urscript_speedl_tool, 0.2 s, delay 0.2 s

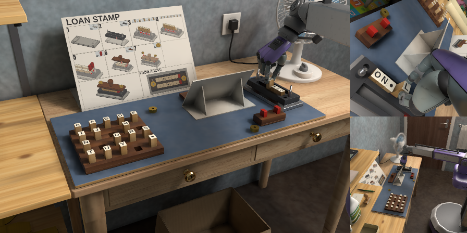R 317 485 1094, 4 99 15, -87 11 -49, 0, tips 15 34 121, 16 62 122, 7 33 70, -8 29 64, -17 31 56. Base. Camera 566, 1 50 87, 100 -1 0

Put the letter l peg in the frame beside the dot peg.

speedl(in_tool([0.007, -0.012, 0.023, -0.22, 0.02, 0.02]), a=5)
rq_move(255)
set_thumb([0.000, 0.000, 0.000])
set_index([0.000, 0.000, 0.000])
set_middle([0.000, 0.000, 0.000])
set_ring([0.000, 0.000, 0.000])
set_little([0.000, 0.000, 0.000])
set_base([0.000, 0.000, 0.00])
